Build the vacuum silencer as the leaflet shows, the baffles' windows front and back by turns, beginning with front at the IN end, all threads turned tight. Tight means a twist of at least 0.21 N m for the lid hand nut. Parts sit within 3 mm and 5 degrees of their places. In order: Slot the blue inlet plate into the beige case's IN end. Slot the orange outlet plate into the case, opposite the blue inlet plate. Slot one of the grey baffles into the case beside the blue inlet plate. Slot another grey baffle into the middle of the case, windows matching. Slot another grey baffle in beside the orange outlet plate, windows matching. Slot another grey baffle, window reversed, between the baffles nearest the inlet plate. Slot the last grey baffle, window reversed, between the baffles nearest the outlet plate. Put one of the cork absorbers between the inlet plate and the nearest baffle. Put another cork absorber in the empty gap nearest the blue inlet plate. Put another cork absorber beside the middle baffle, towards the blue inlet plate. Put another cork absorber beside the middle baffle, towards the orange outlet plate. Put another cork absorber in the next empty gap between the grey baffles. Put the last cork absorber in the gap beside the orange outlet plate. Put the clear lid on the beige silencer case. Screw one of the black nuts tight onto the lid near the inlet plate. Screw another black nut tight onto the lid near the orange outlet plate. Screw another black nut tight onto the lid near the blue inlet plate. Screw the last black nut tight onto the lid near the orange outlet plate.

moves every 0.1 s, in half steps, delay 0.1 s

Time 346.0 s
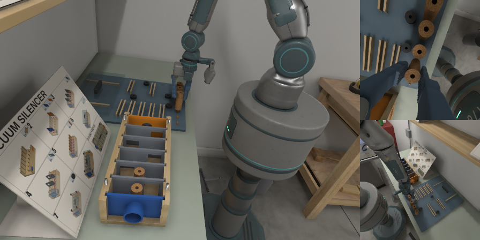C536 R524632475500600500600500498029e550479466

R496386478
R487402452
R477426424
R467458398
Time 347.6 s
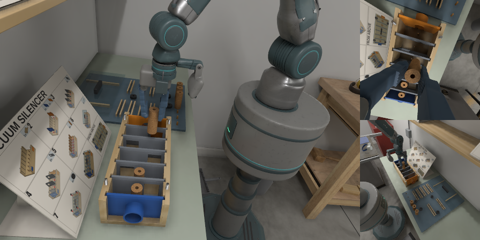C536 R498608394500600501600500499029e559473422

R478516422
R488522454
R496524480
R500520496
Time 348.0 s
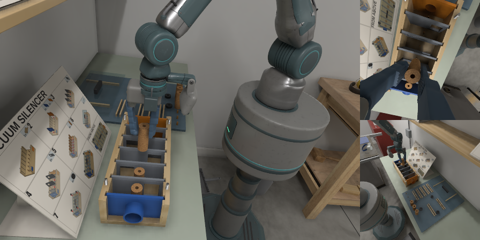C536 R494611380500600501600500500029e553479413

R502516500
R502510500
R502508500
hold
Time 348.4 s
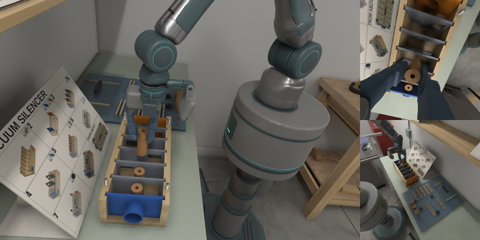C536 R494615380500600500600500500029e551481412

hold
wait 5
R504496504
R504496506
hold
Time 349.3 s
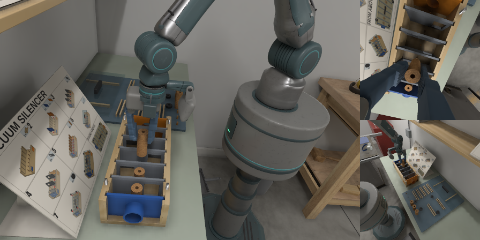C536 R494615380500600500600500500029e551481412

R502498502
hold
R502500502
R502512502
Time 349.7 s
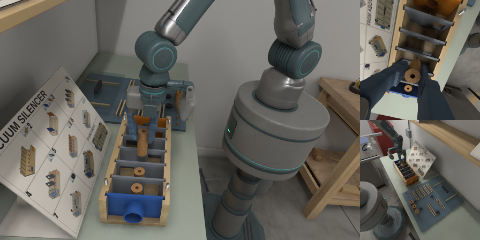C536 R494615380500600500600500500029e551481412

R502528500
R502550500
R502562500500500500500
R502552502
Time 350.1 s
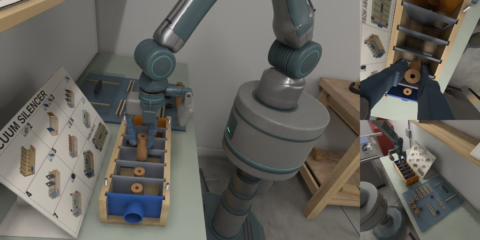C536 R494621380500600500600500500029e548484410

R502532502
R504520502
R504520502
R502534502
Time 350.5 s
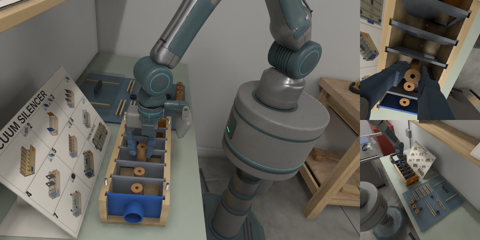C536 R494630380501600500600499500029e543489408

R502546502
R500542500
R502528502
R504512502
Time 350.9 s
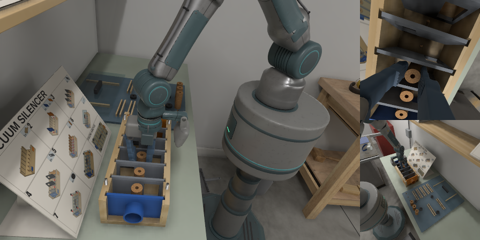C536 R494639380501600501600499500029e539494405

hold
hold
R502502502500500498515
hold
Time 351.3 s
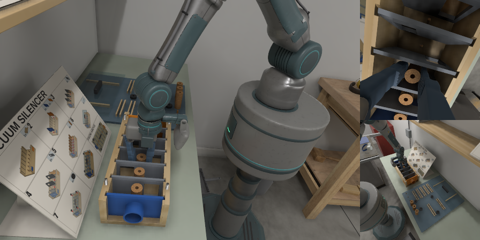C536 R494640380500600500600500500029e539495405

R502502502500500500500
hold
hold
R502496502
hold
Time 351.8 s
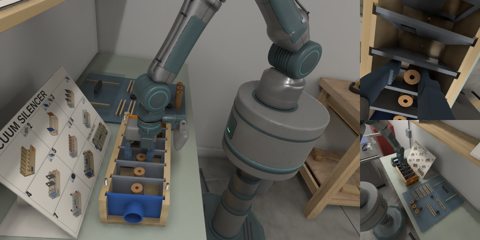C536 R494641380501600500600499500044e538496405

hold
hold
R506484502
R510466502498500502500
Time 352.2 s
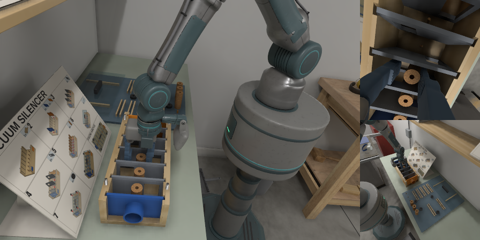C536 R494641380501600500600499500044e538495405

R510436502
R506414504
R506410516
R512422536
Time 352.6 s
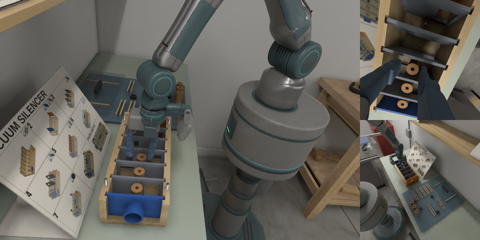C536 R495629380499600499600501500044e544488408

R519448568
R529474598
R535490618
R537496628
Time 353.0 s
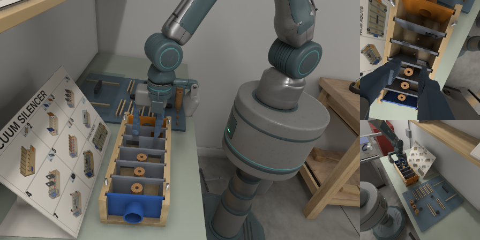C536 R498618393500600499600500500044e552478418

R539498632
R539498632502502500500
R538498632
R537498632
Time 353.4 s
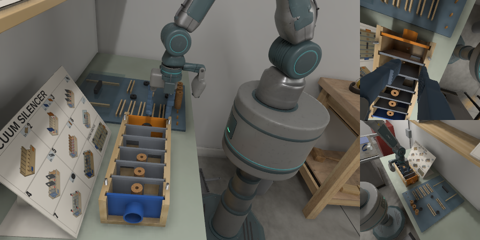C536 R506618419500600499600500500044e556473431

R538500634
R538498634
R540498634504502498500
R540498632
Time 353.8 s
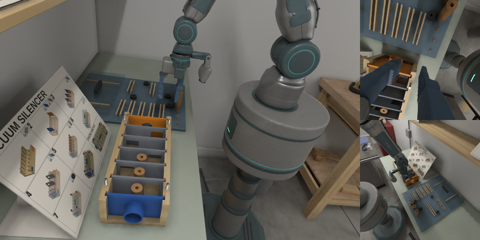C536 R514618446499600498600501499044e560470445

R538500632
R537500630
R533508616
R527518594
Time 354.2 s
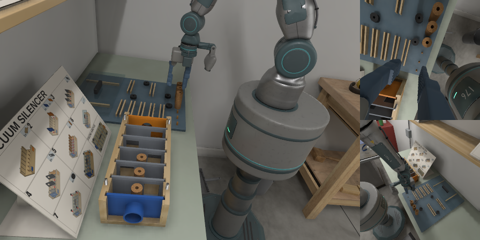C536 R521618473500600498600500499044e563469459

R516536562
R510550532
R504542512
R502524502
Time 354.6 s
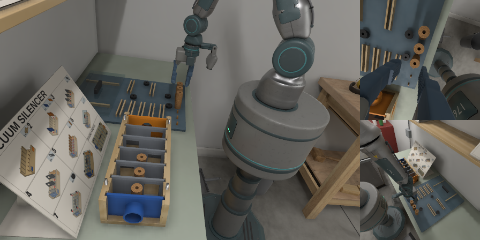C536 R525625487500600499600500499044e559474469

hold
R504502498
hold
hold
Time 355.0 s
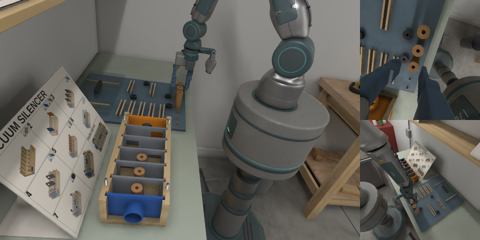C536 R525628487500600500600500498044e557475470

hold
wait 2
R500498496
R500498494
hold
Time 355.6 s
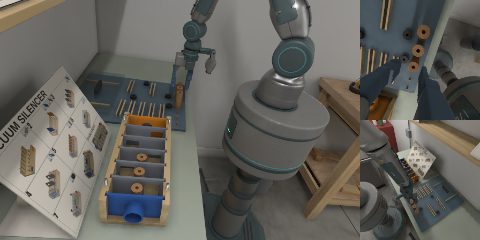C536 R525628487500600500600500498044e556476470

hold
hold
R502508498
R502522498
R502540498500502500500
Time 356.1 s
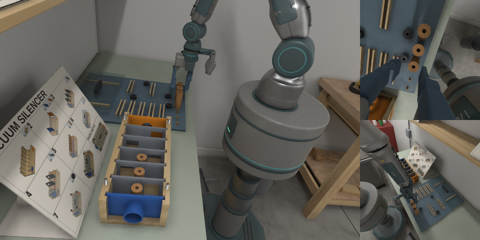C536 R525630487500600500600500498044e556476470

R502550498
R498544498
R496530498
R498512498
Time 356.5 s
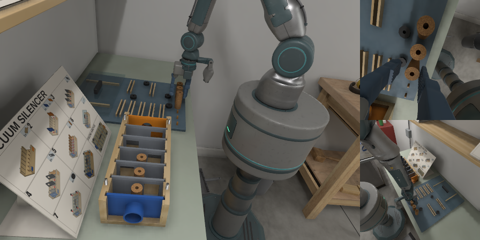C536 R525639487500600500600500498044e548482474

R500502498
hold
R500498498500500502460
R502498498500500502460
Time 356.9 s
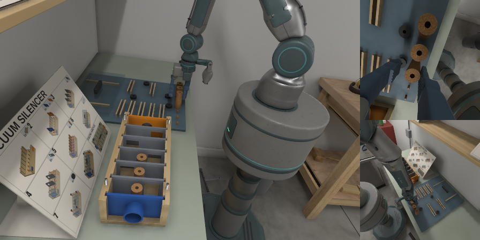C536 R524640486500600500600500498044e547484475

R502498498500500500460
R502496498500500500470
hold
hold
hold
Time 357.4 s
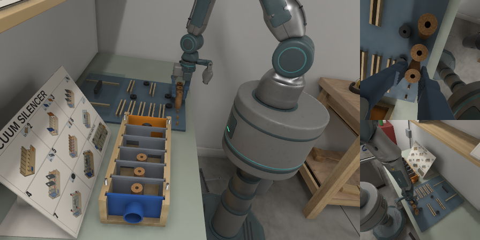C536 R524640486500600500600500498029e547484475

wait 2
R502486498
R502470498
R502442498
R502418498
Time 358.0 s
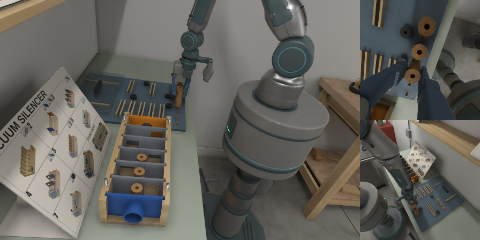C536 R524636486500600499600500498029e549482474

R500396490
R496388478
R487402454
R479426430500498498500
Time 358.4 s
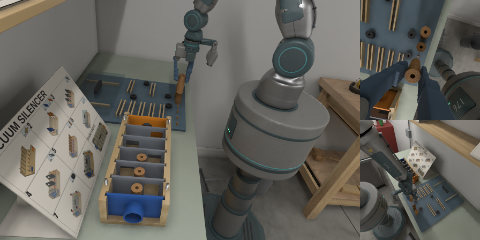C536 R523616484499600500600501498029e564470464

R468458403
R463480384
R463494376
R463496374
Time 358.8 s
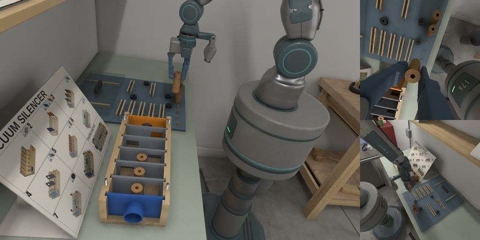C536 R517608464500600501600500498029e570466453

R463498374496498502500
R461498374
R462500374
R462500374
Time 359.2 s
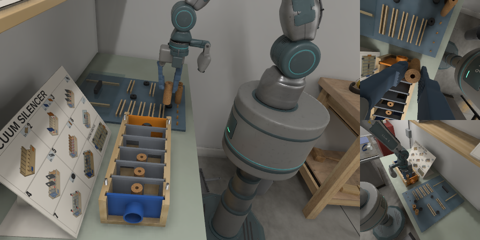C536 R509608439500600501600500499029e566467442

R462500374
R462500376
R464500378
R466500384498498500500
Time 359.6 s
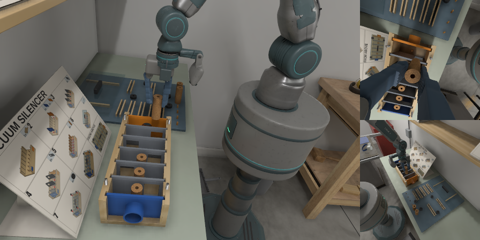C536 R500608414500600501600500499029e560470431

R470508402
R478518424
R488524458
R496524484
